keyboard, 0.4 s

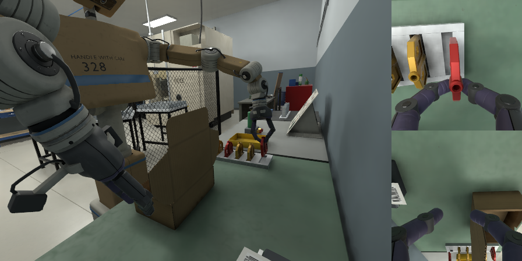R -113 185 255, 26 91 34, -80 0 60, 34, tips 0 -26 146, 0 25 147. L 280 265 741, 4 97 -23, 84 -16 -52, 5, tips 0 10 145, 0 -11 145. Base. Camera 377, -2 26 97, 100 8 0

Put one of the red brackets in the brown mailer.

L> a39 r56 s40 x5 thumb 0 -7 -6 index 0 9 -9
